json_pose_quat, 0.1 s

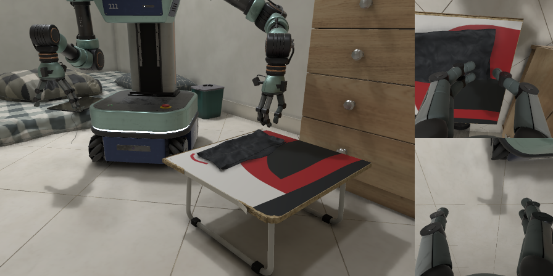R 328 -238 297, 0 0 -100, 0 100 0, 126, tips 0 -75 146, 12 74 147, -12 74 147. L 369 523 275, 0 -1 -100, -73 69 -1, 30, tips 0 24 145, 12 -23 147, -12 -23 147. Camera 1352 424 559, -94 -10 -34, -11 99 0
{"right": {"position": [0.328, -0.238, 0.297], "rotation": [0.002, 0.000, 1.000, -0.001], "gripper": 0.126, "thumb": [0.000, -0.075, 0.146], "index": [0.012, 0.074, 0.147], "middle": [-0.012, 0.074, 0.147]}, "left": {"position": [0.369, 0.523, 0.275], "rotation": [0.004, 0.397, -0.918, 0.006], "gripper": 0.030, "thumb": [0.000, 0.024, 0.145], "index": [0.012, -0.023, 0.147], "middle": [-0.012, -0.023, 0.147]}}

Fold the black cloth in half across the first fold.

{"right": {"rotation": [0.002, 0.000, 1.000, 0.000]}, "left": {"position": [0.376, 0.517, 0.251], "rotation": [0.002, 0.397, -0.918, 0.012], "thumb": [0.000, 0.023, 0.146]}}
